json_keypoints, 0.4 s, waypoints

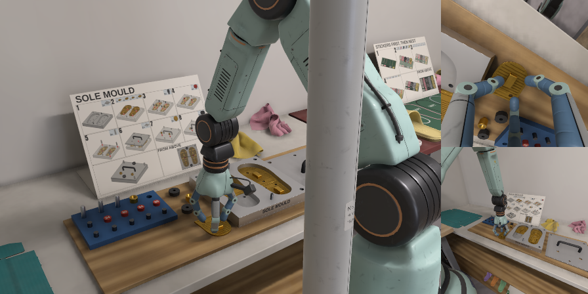R 398 36 39, 1 0 -100, 1 100 0, 42, tips 0 -29 146, 25 14 147, -25 14 147. Base. Camera -297 527 657, 73 -53 -44, -58 -82 3
{"arm": {"points": [396.9, 35.1, 158.8, 397.3, 4.8, 38.6, 397.8, 66.5, 38.9], "thumb": [0.0, -28.9, 146.3], "index": [25.2, 14.0, 146.9], "middle": [-25.0, 14.2, 146.6]}, "base": [0.0, 0.0, 0.000]}

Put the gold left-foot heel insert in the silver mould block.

{"arm": {"points": [396.2, 35.1, 152.8, 397.4, 12.0, 32.7, 397.8, 59.2, 32.9], "thumb": [0.0, -24.4, 146.3], "index": [16.6, 9.5, 147.0], "middle": [-18.2, 10.7, 146.6]}, "base": [0.1, 0.3, 0.000]}
